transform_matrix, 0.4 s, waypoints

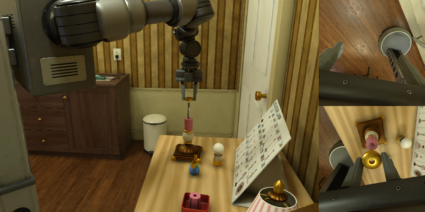R 591 -69 1039, 0 -1 -100, 65 -76 0, 37. L 333 477 1273, 0 0 -100, 0 -100 0, 110. Base. Camera -174 -912 1364, 56 77 -31, 81 -59 -1
right matrix: 0.756 0.655 -0.002 0.591 0.655 -0.756 -0.005 -0.069 -0.005 0.003 -1.000 1.039; gripper: 0.037
left matrix: 1.000 0.000 -0.001 0.333 0.000 -1.000 0.000 0.477 -0.001 0.000 -1.000 1.273; gripper: 0.110
base: 0.000 0.000 0.000

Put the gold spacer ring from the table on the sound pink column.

right matrix: 0.756 0.655 0.009 0.590 0.655 -0.756 -0.003 -0.069 0.005 0.008 -1.000 1.022; gripper: 0.033
left matrix: 1.000 0.000 -0.001 0.332 0.000 -1.000 -0.001 0.477 -0.001 0.001 -1.000 1.273
